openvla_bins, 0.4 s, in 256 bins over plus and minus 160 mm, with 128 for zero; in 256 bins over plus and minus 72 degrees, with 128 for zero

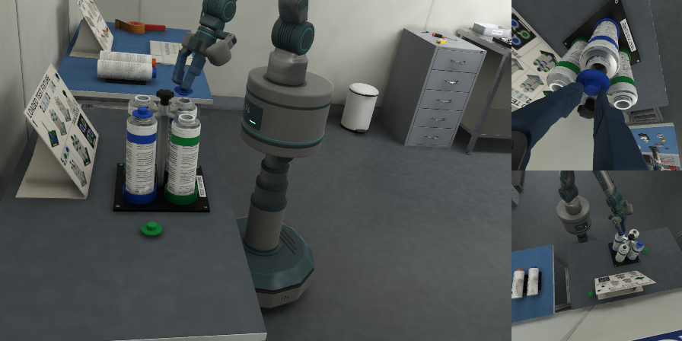R -209 -252 1434, -41 91 7, 79 39 -47, 23. Base. Camera 1584, 15 -87 -48

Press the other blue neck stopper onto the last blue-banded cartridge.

128 130 128 128 128 128 0 128 128 128
